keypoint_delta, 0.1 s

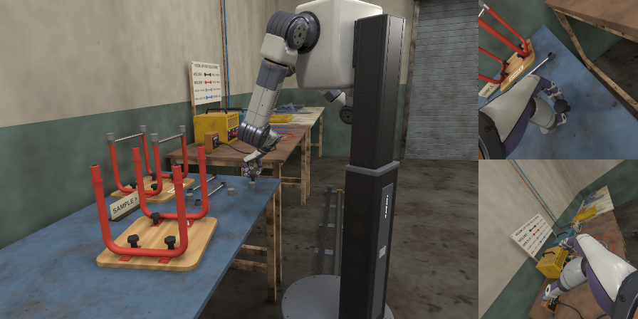R 176 -59 1630, -90 25 35, 34 -11 94, 96, tips 15 -12 123, 21 106 124, 4 106 125, -13 107 122, -28 104 102. L 48 436 1376, 0 100 0, 93 0 -38, 26, tips 15 -25 124, 24 -66 125, 6 -66 125, -10 -40 61, -21 -40 55. Base. Camera 1201, -1 25 97, 100 4 0

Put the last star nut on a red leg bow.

R500500500 L500475501486500506513500494t501488497i499507498m500505499r500500497l500500498
